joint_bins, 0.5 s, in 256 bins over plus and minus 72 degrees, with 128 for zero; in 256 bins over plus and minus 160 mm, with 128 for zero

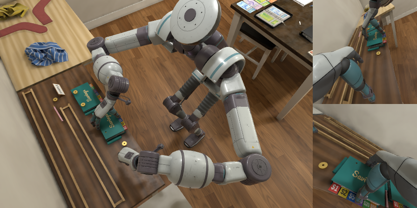R joints 102 38 -65 125 43 -102 79, 679 -48 42, -2 5 -100, 99 -11 -2, 108, tips 21 -8 154, 30 121 155, 6 120 155. L joints 109 62 -64 106 102 -69 -28, 717 246 88, 0 1 -100, -37 93 0, 83, tips 21 14 152, 21 -124 154, 9 -54 93. Torso joints 275. Camera 874 633 1218, -34 -43 -83, -80 60 1

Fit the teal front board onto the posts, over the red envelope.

127 128 128 128 127 128 128 199 128 127 128 128 128 128 128 128 128 128 128 128 128 128 128 128 177 128 128 128 128 128 128 128 128 128 128
